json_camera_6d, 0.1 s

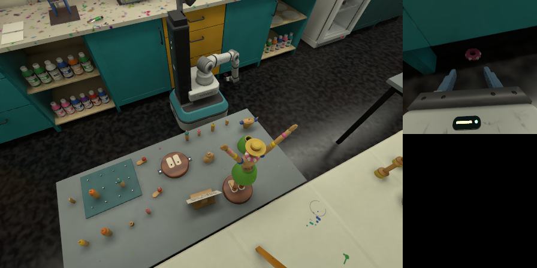R 318 -692 2490, -27 -35 90, 95 -24 20, 66. Base. Camera 1662, 1 -57 -82
{"arm": {"position": [0.318, -0.692, 2.490], "rotation": [-0.150, -0.906, -0.395, 0.950, -0.243, 0.196], "gripper": 0.066}, "base": [0.000, 0.000, 0.000]}

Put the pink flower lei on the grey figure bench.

{"arm": {"position": [0.319, -0.713, 2.508], "rotation": [-0.154, -0.882, -0.446, 0.938, -0.271, 0.214], "gripper": 0.073}, "base": [0.000, 0.000, 0.000]}
